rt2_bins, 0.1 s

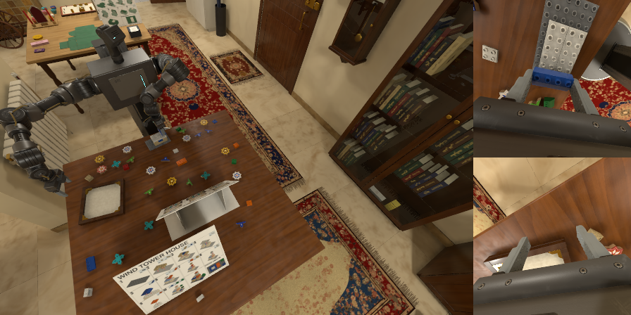R 522 -598 88, 0 0 -100, -94 35 0, 80. L 400 11 93, 0 1 -100, -100 -9 0, 62. Base. Camera 1423 -102 1156, -44 34 -83, 56 83 5

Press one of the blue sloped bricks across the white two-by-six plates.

0 128 128 128 128 128 128 69 127 127 126 127 128 127 134 128 128 128
